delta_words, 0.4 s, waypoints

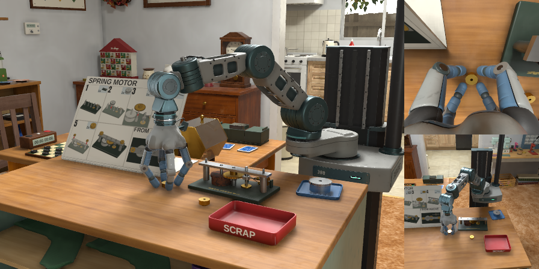R -100 403 1183, 0 100 0, 27 0 -96, 39, tips 0 -29 158, 29 0 158, 0 29 158, -29 0 158. Base. Camera 423, 0 23 97, 100 1 0

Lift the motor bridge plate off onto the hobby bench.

R right 27 up 62 near 4 cw 24 open 17t500491500i509500500m500509500r491500500
